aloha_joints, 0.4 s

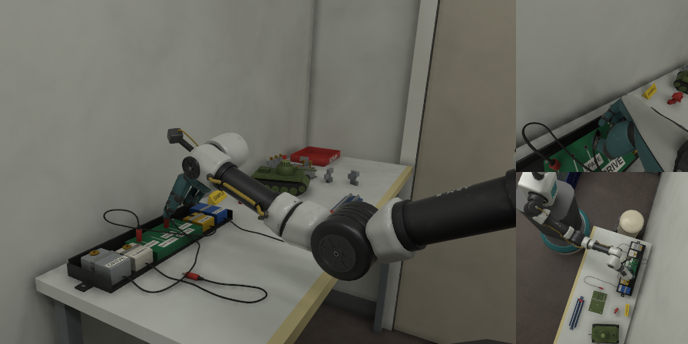R joints 61 10 56 -1 -61 56, 773 -339 66, 42 35 -84, 64 -77 0, 10, tips 15 29 124, 15 65 125, 6 44 74, -10 41 66, -22 39 59. Torso joints 220. Base. Camera 190 318 406, 46 -85 -27, -88 -48 3
[1.064, 0.174, 0.982, -0.013, -1.067, 0.984, 0.10, 0.015, 0.029, 0.124, 0.015, 0.065, 0.125, 0.006, 0.044, 0.074, -0.010, 0.041, 0.066, -0.022, 0.039, 0.059, 0.220, 0.000, 0.000, 0.000]

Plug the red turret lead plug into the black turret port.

[1.027, 0.193, 1.092, 0.005, -1.133, 0.965, 0.11, 0.016, 0.029, 0.125, 0.015, 0.064, 0.125, 0.006, 0.044, 0.074, -0.010, 0.040, 0.066, -0.022, 0.039, 0.059, 0.220, 0.000, 0.000, 0.000]
